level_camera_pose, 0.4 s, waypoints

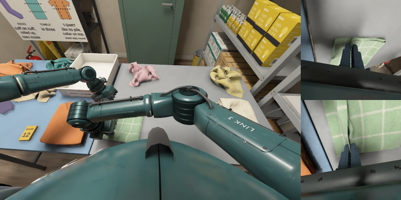R -179 502 221, 9 98 16, 99 -8 -8, 3. L -169 506 352, 46 86 -22, 88 -48 -3, 4. Base. Head 3 51. Camera 1351, 0 78 63, 100 0 0
R455625305509598516599492492003 L458626338546586478588452497004 B500500500 E500500

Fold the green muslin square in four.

R455626305509598517599492492018 L458627338546586478588452497019 B500501500
